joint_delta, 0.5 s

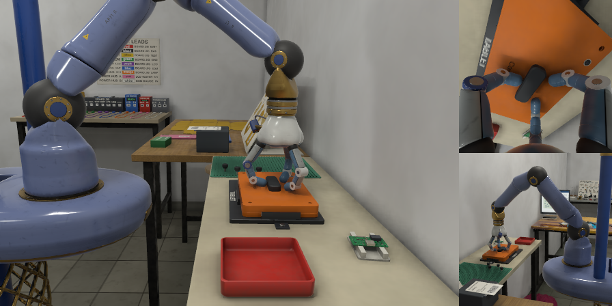R joints -32 34 -43 105 28 53 -25, 508 -13 830, 0 0 -100, 100 1 0, 47, tips 0 -32 132, 27 16 132, -27 16 132. Torso joints 426. Base. Camera 398 -673 1047, 1 98 -22, 100 -1 1

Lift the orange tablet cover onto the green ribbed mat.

R501501501500501498500491t500499501i493496500m507496500 B500500500
